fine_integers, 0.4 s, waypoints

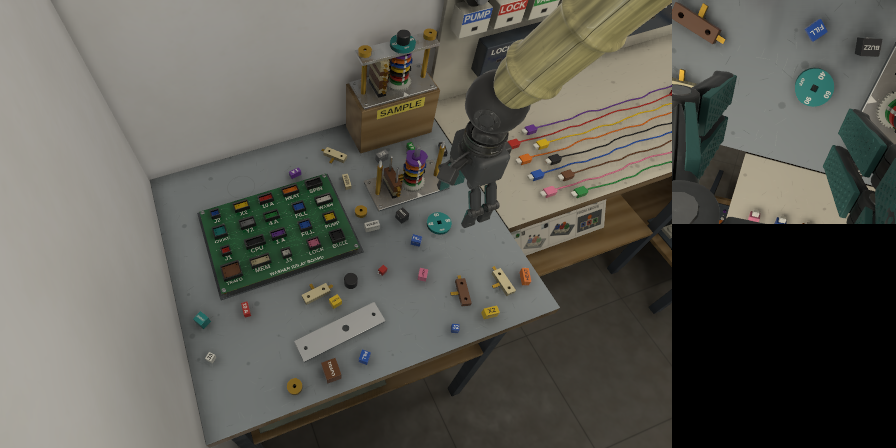R 601 -270 961, 0 0 -100, 92 -40 0, 76. Base. Camera 396 245 1679, 39 -38 -84, -71 -70 -2
60121,-27040,96146,26265,17169,10,7626,0,0,0

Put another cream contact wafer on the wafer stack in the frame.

46985,-26260,89058,26122,17466,-162,7626,-14,1,0
